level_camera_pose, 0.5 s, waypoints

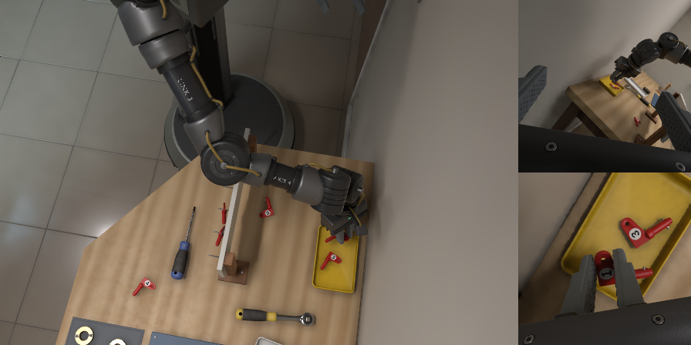R 225 1261 282, 14 92 -38, -82 -10 -56, 18. L 232 1099 865, 31 -1 -95, -87 -40 -27, 110. Camera 1325, 0 94 34, 100 0 0
R556815320514592462418490444018 L558775466531499405413460473110

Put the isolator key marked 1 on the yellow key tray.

R557822320514592462418490444000 L558775466531499405413460472110
